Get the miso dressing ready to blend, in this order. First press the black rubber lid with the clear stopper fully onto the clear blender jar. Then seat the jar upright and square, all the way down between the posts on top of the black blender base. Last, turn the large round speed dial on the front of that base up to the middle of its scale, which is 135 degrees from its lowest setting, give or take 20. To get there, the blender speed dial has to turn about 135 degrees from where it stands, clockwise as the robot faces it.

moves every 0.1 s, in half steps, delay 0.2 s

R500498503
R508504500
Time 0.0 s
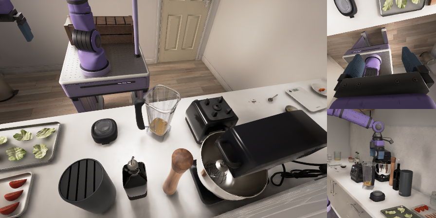C548 R383567373500600500404500472094e397493473

R521514497
R539530492
R556544487
R566554484
R573560483
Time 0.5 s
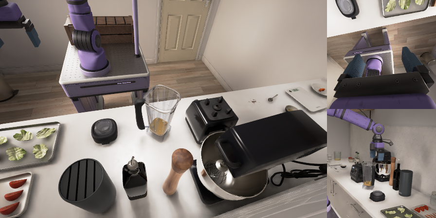C548 R389572372500600500404500472094e397493471

R575564481
R575568481
R572570481
R569570484
R567572485
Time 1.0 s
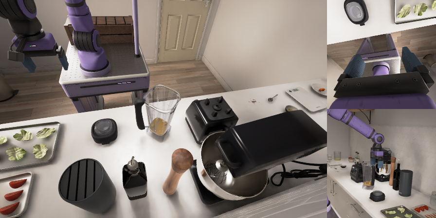C548 R408590366500600501404500472094e398494460

R565574485
R563578484
R559580485499502499500
R556582487
R552584489
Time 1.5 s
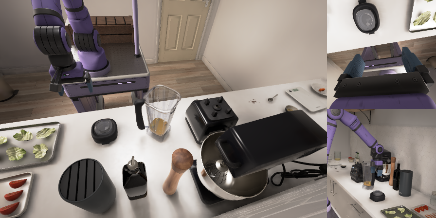C548 R426611361500600501404500472094e402497442

R546580491
R539576492
R532566493
R524556494
R516542497
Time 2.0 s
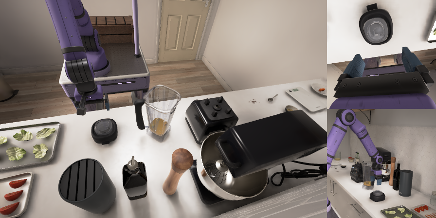C548 R439634358500600500404500473094e409505422

R510530499
R504516502
R501506501
hold
hold
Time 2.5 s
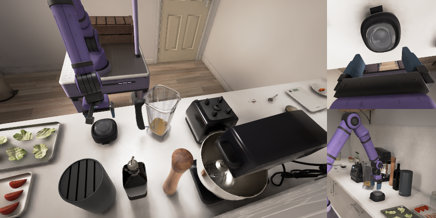C548 R442643357500600500404500473094e413510413

hold
hold
R500496503
hold
R500496503
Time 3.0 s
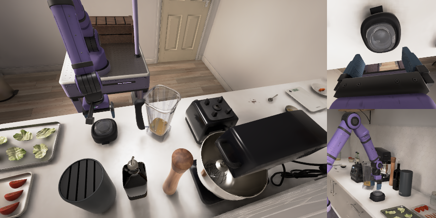C548 R442643357500600500404500473094e413510413

hold
hold
hold
R500508494
R501522483
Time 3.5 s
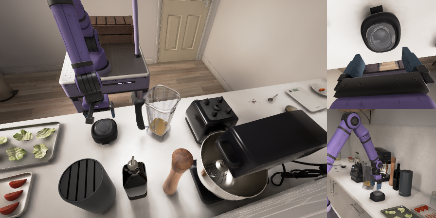C548 R442643357500600500404500473094e413510413

R503536479
R504544480499498501500
R502544487
R500538497
R499528501
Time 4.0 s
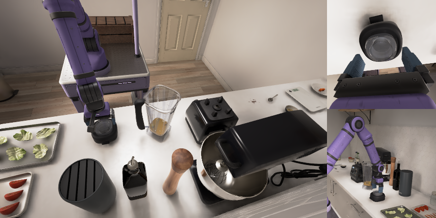C548 R443651352500600500404500472094e415515406

R499520501
hold
R500502503
hold
hold
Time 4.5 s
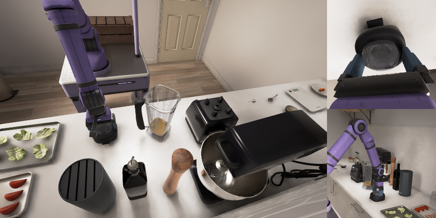C548 R443658352500600500404500472094e418519400

R501498501500500500460
R501498501500500500460
R500498503500500500460
R499498501500500500490
R499494501500500500490
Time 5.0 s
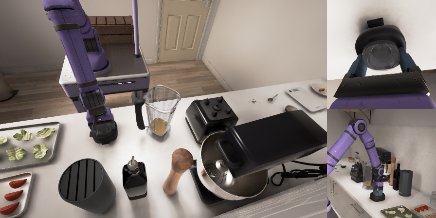C548 R443658352500600500404500472078e418519400

R501478501500498500490
R501458501500494500500
R503432500500492500500
R504410502500490500500
R505396503500486500500
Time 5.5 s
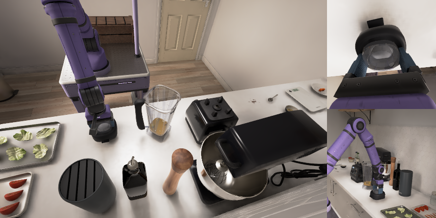C548 R443652352500600500405500469078e416517403

R506390500500484500500
R506388500500484500500
R505390503500486500500
R507388502499486499500
R510390502500484500500
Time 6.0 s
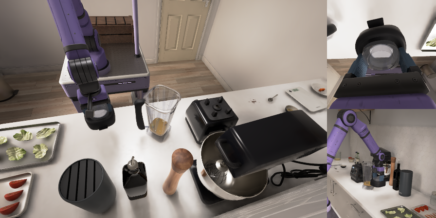C548 R444624352500600500410500457078e410506420

R521390503500482500500
R531394502500482500500
R544402504500480500500
R562412506500478500500
R580432509500476500500
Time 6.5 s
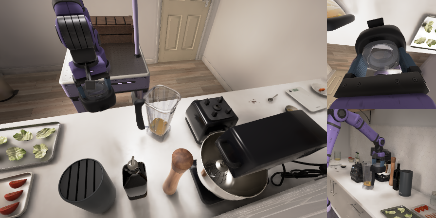C548 R450594352500600500418500443078e407500434

R593452508500476500500
R604476509500478500500
R610492509499480499500e531518459
R610502512499480499500
R606506510499480499500
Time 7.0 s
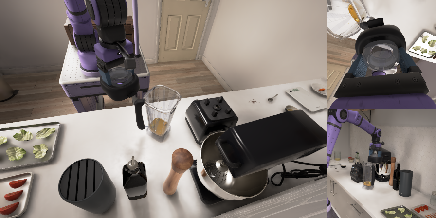C548 R474581354500600500432500427078e412500433

R602512508500482500500
R592516509500484500500
R575520508500488500500
R558522507499492499500
R539520505
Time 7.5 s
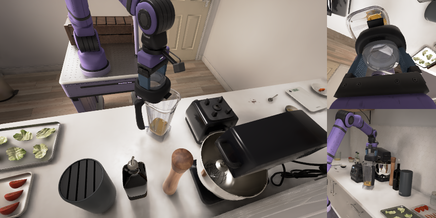C548 R499584356500600500444500417078e423507422

R525514504500496500500
R511508503500498500500
hold
hold
R499496501
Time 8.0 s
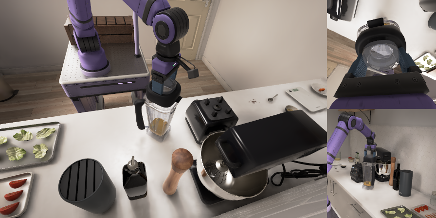C548 R509589357500600500448500414078e429511417

hold
R498500504500498500500
R498504507
R498506507500498500500
R500506506500498500500
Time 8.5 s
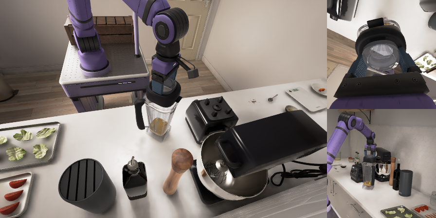C548 R509590357500600500449500414078e429511418

R500508506500498500500
R500508506
R500508506
R498508504
R499508501
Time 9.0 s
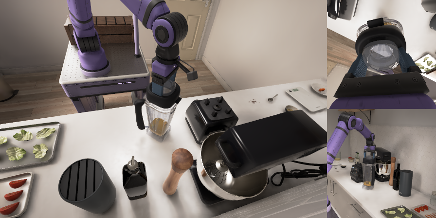C548 R509593358500600500450500413078e429511417

R499508501
R499508501
R500506503
R500508503
R500508503
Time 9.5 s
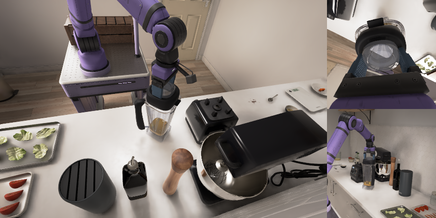C548 R509595358500600500450500413078e430512417

R497508503
R500496503
R499496501
hold
hold
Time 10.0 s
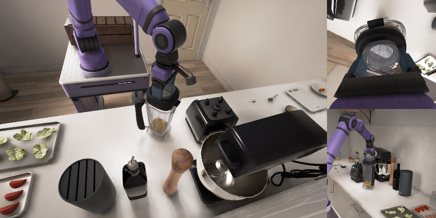C548 R509597358500600500450500413078e430512416

hold
hold
hold
R498502504
R498506504
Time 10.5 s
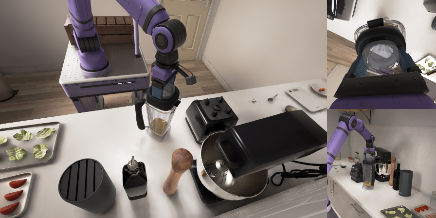C548 R509597358500600500450500413078e430512416

R500510503
R499514501
R500498503
hold
hold
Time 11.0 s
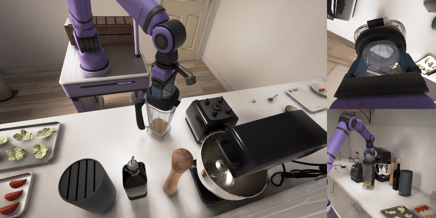C548 R509597358500600499450500413078e430512416

hold
hold
hold
R499496501500500500516
hold
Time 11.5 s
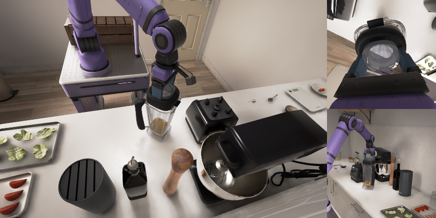C548 R509597358500600500450500413078e430512416

hold
hold
hold
R496488504
R491470508499500496500
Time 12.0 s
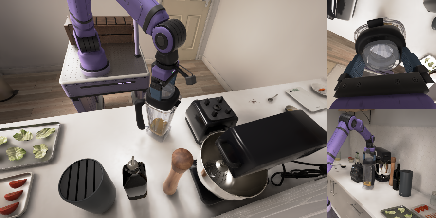C548 R509597358500600500450500413094e430512416

R484448515495500491500
R475430523491500484500
R471436534486502478500
R472456541482504474500
R475472544480506469500
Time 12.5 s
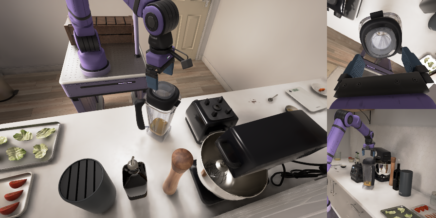C548 R505585362509599495450500414094e424507424

R475478544480506469500
R475480544479506468500
R475482541479508468500
R475490538479508471500
R478502536477510472500
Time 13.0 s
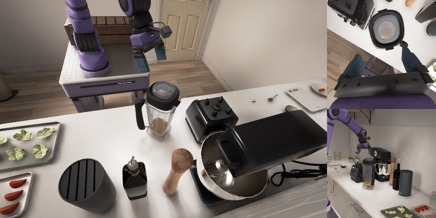C548 R498579373536590476445499417094e410496448

R480516526477512472500
R481530517477514475500
R483546508477518478500
R486554502478520482500
R489562497480520483500
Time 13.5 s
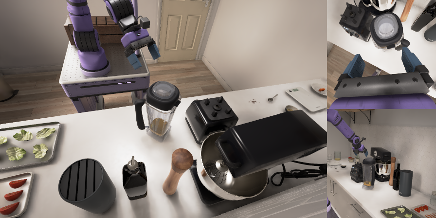C548 R493583379553571454436498424094e404494465

R489572494477522483500
R489584488477524483500
R489586488477524483500e557528390
R486586488477524483500
R488584489476524482500
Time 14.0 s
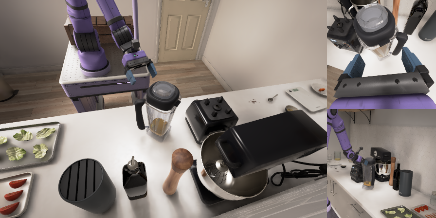C548 R490604377551551431421496439094e410496451

R486580488476526482500
R485568486474524483500
R482554486473522484500
R478536487472520487500
R479522489474516489500
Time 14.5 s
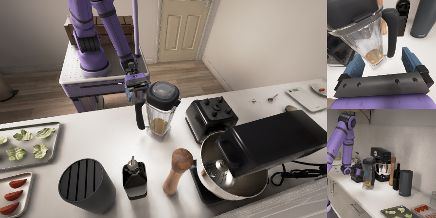C548 R487624373541528413410499457094e431512418

R482510492476514492500
R483502493481510493500
R488498495485508495500
R492498497489504497500
hold
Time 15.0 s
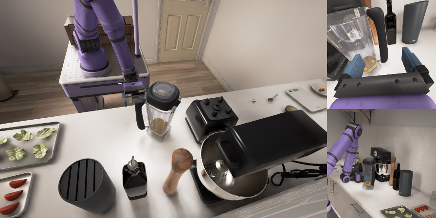C548 R482630370529503404404500471094e445527404

hold
hold
R499498501500502500460
R499498501500502500460
R500498503500500500460
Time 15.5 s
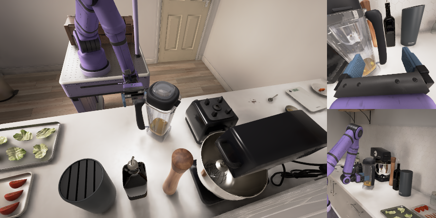C548 R481630369527500404404500473094e446529402

R500498503500500500474
hold
hold
hold
R502498496
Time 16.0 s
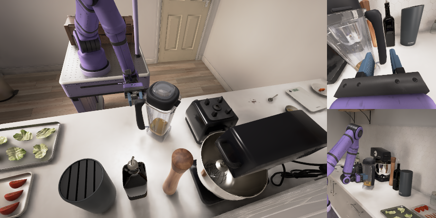C548 R481630369527500404404500473040e446529402

R503498489
R505500482500502500500
R509502474500504500500
R510502464500506500500
R512500457
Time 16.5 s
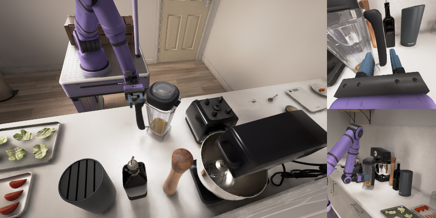C548 R482630367526500403403500474040e446530402

R514500455500502500500
R512498454500502500500
R509498459e488506487
R508498466
R506498473
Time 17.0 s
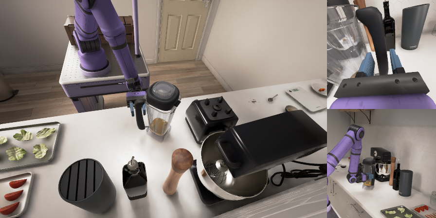C548 R486631354523500403403500477040e445531399

R504498480
R501498489
R500498497
hold
hold
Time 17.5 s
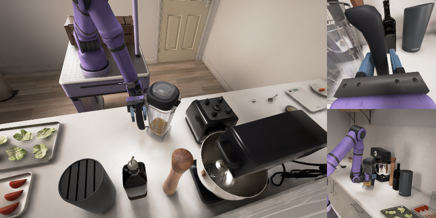C548 R487631348523500403403500477040e443532397

R500498503500500500460
hold
hold
hold
hold
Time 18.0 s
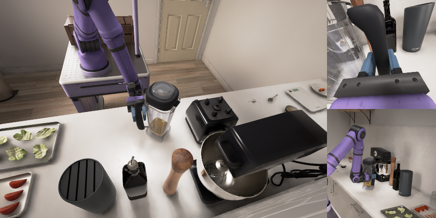C548 R487631348523500403403501477033e443532397

hold
hold
R499488501500500500500
R499472501500500497500
R500450503500498492500
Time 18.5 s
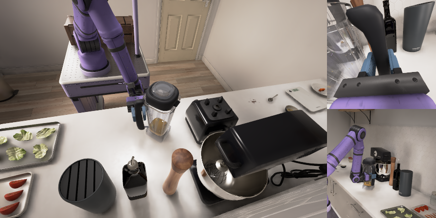C548 R487631348523500403403502477033e443532397

R501430501502496487500
R503410500502492487500
R504398502500490492500
R505392503499488490500
R504392502500488492500
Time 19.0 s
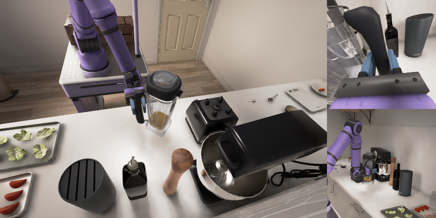C548 R488615348527501404404505473032e436521406

R506392500499488493500
R510392502499488493500
R520394501500484494500
R534396499500482494500
R553410496500478494500
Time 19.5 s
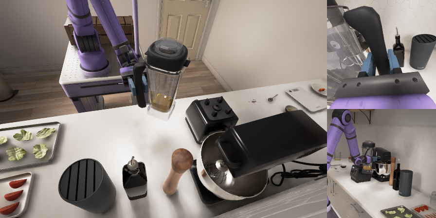C548 R490587348539501408408506461032e421504427

R573424494500474494500
R590446495500472494500
R601466493500472494500
R604486493500474494500e523524445
R607498493502474496500
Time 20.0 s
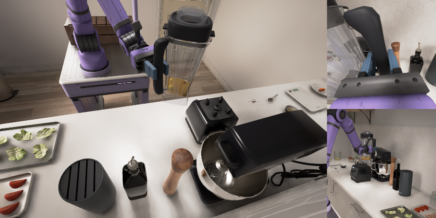C548 R509568346559500419419506441032e416500436

R607502493503474495500
R605502494503474495500
R608502495503474495500
R605502494503474497500
R597506494503476497500
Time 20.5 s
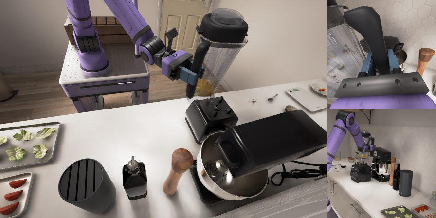C548 R537568344576500435435506424032e425508421

R585508496503480495500
R574512496503486495500
R560512498504490496500
R544512501504492496500
R528510502504494496500
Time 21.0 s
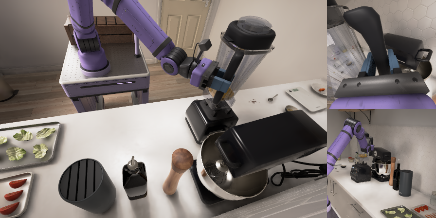C548 R561571342586499449449505414032e435519408

R514506501
R504498502
R500496503506500497500
hold
R500494503506500497500
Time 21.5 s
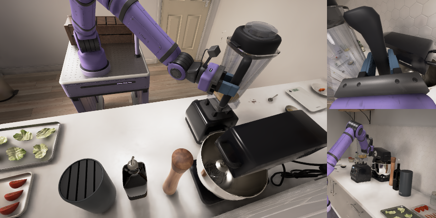C548 R566573341588499452452506412032e439524403

R498496504
R497500505
R496504504
R496506504506500497500
R496506504
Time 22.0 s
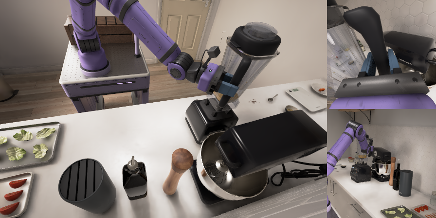C548 R566574342588500452452507412032e439524403

R497504505
R498504504
R498506504
R499506501e499508490
R499504501e499508490
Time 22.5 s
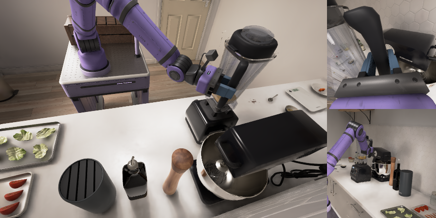C548 R566577342588500452452507413032e439525403

R497504503e500506492
R498504504e500506494
R500504503e502506493
R500504503e502506493
R497504503e500506494
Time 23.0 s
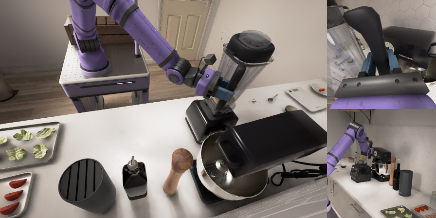C548 R566580342588501452452507413032e440526401

R497504503e500506494
R498504504e502506493
R500506503e502508493
R500506503e500508492
R498504504e500506492
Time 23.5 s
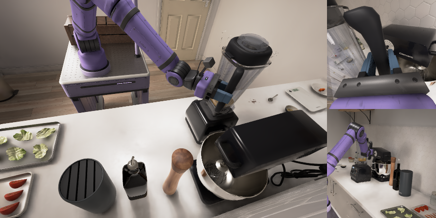C548 R566583342588500452452507413032e440527401

R498504504e500506494
R498504504e502506493
R499494501
hold
R498494504
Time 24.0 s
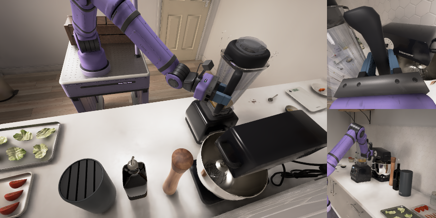C548 R566585342588500452452507413032e441528400

hold
hold
hold
R498494504506500497510
R498498504503500500508
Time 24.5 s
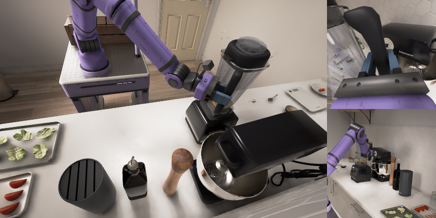C548 R566585342588500452452507413032e441528400

hold
R490502504
R478500512
R461498522500502500500
R446500532499502501500
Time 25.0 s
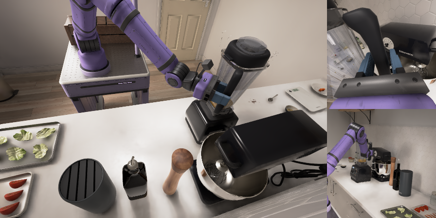C548 R565585343588501452452507413040e440528400

R438504545498506504500
R434516559498510510500
R452534572498516515500
R474552579496524520500
R494562580494530524500
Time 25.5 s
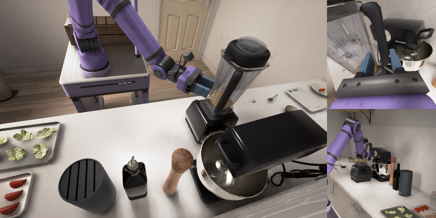C548 R550588354585504447447504416040e434518409

R503566581496530525500
R504566580496530525500
R506568578496530525500
R507568577496530525500
R507570574496530525500
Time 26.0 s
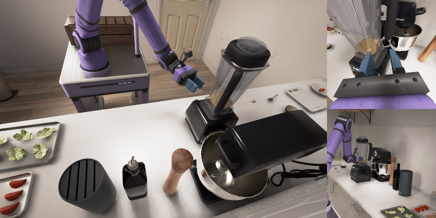C548 R548605375566518427428487432040e448516423

R509570567496530525500e577544523
R510570559496528522500
R509562546496524520500
R511554536496518517500
R509542525498514513500
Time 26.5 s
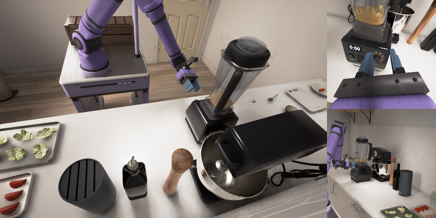C548 R551622391542526413418470452040e468526431

R508528515500510508500
R504516507500506506500
hold
hold
hold
